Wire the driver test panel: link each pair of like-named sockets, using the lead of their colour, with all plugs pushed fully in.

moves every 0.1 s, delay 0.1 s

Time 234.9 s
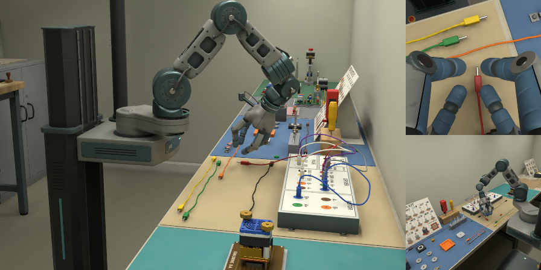C514 R536612669454585525587537533032t500474657i526500658m500525658r474500658e520506636

hold
R503518504501499501500
R505534506e522523505
R504532504
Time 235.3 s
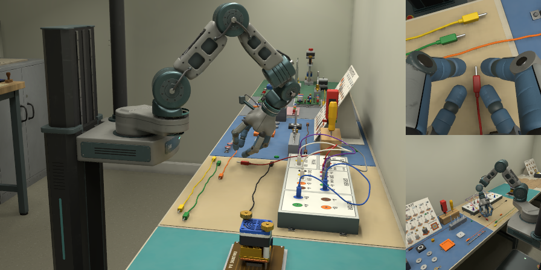C514 R537619670453584526586538534032t500474657i526500658m500525658r474500658e525511637

R500518501t500505500i494500500m500494500r505500500
R500509500
R500507500t500505500r503500501
Rt500505500i494500500m500503501r496500501
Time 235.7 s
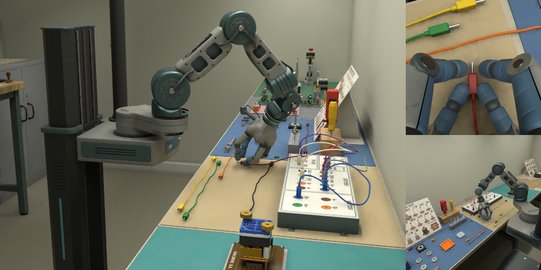C514 R537623670453585526586537534021t500479658i521500658m500518656r481500656e527514638

R499505500t500505500i494500500
Rt500505500i494500500
Rt500505500i494500500r496500502
Rt500505500i494500500r495500503
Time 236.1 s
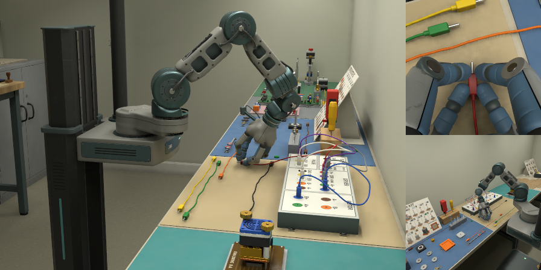C514 R537624670453585526586537534015t500485658i515500658m500519656r481500655e527514638

R500503500t500505500i494500500m500504502
Rt500505500i494500500
Rt500506500i494500499r495500502
Rt500505499i497500499r496500502
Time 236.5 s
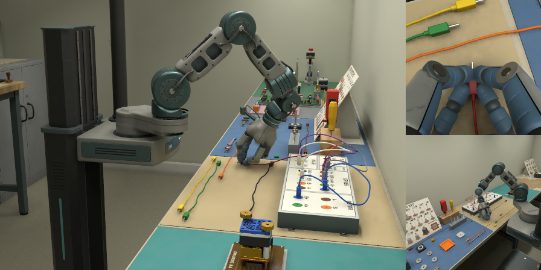C514 R537624670453585525586537534011t500489659i511500659m500519656r481500655e527514638

Rt500508495i486500492m500493497r507500497
Rt500515490i476500484m500482491r517500491
Rt500520486i469500477m500474485r525500485
Rr524500486
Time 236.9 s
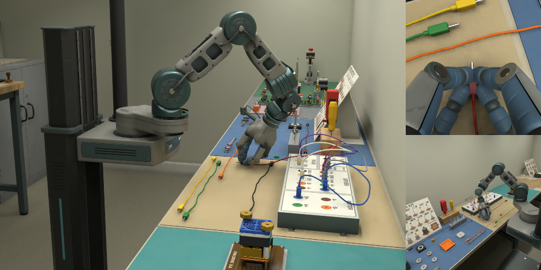C514 R537624670453585526586538534007t500491657i509500658m500517655r482500655e527514638

R499502500
Ri471500479
R499501500499500499500
R498497500497500495500
R497492501495500490500
R497484500493500486500t500516490i474500482m500480488r520500489
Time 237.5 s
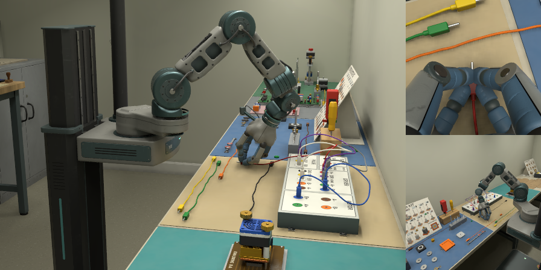C514 R537623670457587523588534533007t500491657i508500657m500517655r482500655e522510639

R500477500491500484500t500512493i479500487m500485492r515500493
R506475498490500483500t500513492i478500485m500483491r517500491
R511477496491500485500t500515491i475500483m500480489r520500489
R509486496495500491500t500514492i477500485m500483490r517500491
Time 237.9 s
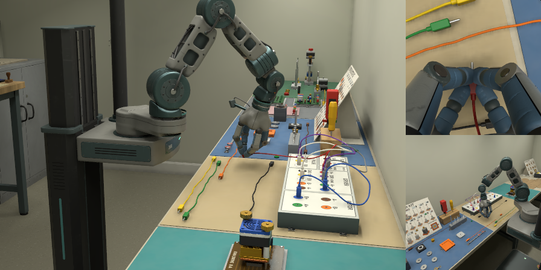C514 R539614670479597512594516530007t500491657i508500657m500517655r482500655e505499640

R504495498t500516491i475500483m500480489r520500489
Rt500514491i477500484m500482490r518500490
Rt500513493i479500487m500484492r516500492
R500498500
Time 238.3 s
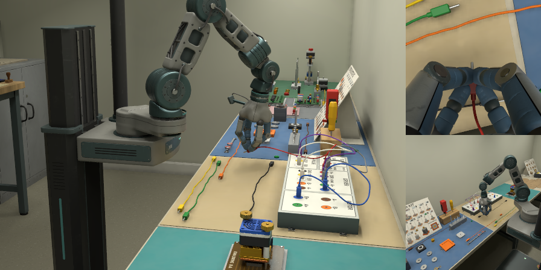C514 R541612669484598509595512529007t500491657i508500657m500517655r482500655e504499640

R504489499499499498500
R509478496499498495500i479500486m500484491
R520470490498497491500t500513492
R533469484496496487500
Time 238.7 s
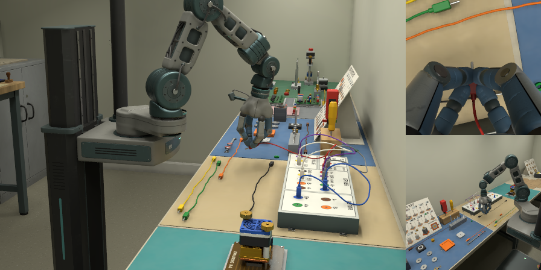C514 R544605667489599508595508531007t500491657i509500658m500517656r482500655e498496638

R541472481495495485500t500514492i477500485m500483490r517500491
R543476480495494484500t500516491i475500483m500480488r520500489
R546483479495494483500t500517489i472500480m500477486r523500486
R548490478494494482500t500518488i471500479m500476485r524500485
